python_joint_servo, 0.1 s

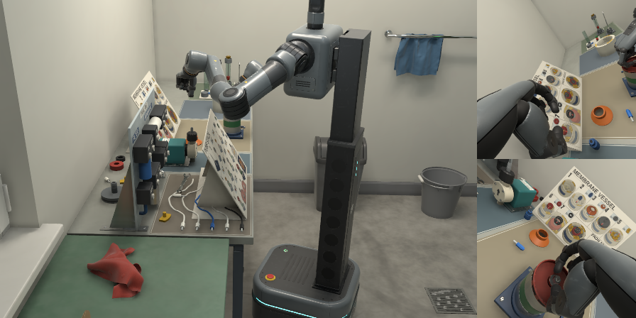R joints 32 81 -71 129 24 -35 54, 464 -178 127, 1 1 -100, 85 52 1, 10, tips 17 28 107, 26 64 109, 6 44 68, -13 42 60. L joints 26 64 -30 129 57 -57 19, 539 136 285, 12 -9 -99, -75 65 -15, 11, tips 17 -27 108, 26 -66 110, 6 -43 75, -13 -40 66. Torso joints 754. Base. Camera -447 2035 949, 34 -85 -41, -93 -37 1
right.servo_j([0.564, 1.406, -1.246, 2.257, 0.416, -0.614, 0.948])
right.gripper.move(0.010)
right.move_thumb(0.017, 0.028, 0.107)
right.move_index(0.026, 0.064, 0.109)
right.move_middle(0.006, 0.044, 0.068)
right.move_ring(-0.013, 0.042, 0.060)
left.servo_j([0.455, 1.122, -0.530, 2.256, 0.993, -0.995, 0.329])
left.gripper.move(0.011)
left.move_thumb(0.017, -0.027, 0.108)
left.move_index(0.026, -0.066, 0.110)
left.move_middle(0.006, -0.043, 0.075)
left.move_ring(-0.013, -0.040, 0.066)
torso.move(0.754)
base.move(0.000, 0.000, 0.000)

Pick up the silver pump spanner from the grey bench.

right.servo_j([0.745, 1.457, -1.391, 2.228, 0.730, -0.416, 0.540])
right.move_index(0.025, 0.065, 0.109)
right.move_middle(0.006, 0.044, 0.073)
right.move_ring(-0.013, 0.041, 0.065)
left.servo_j([0.454, 1.122, -0.530, 2.258, 0.993, -0.996, 0.330])
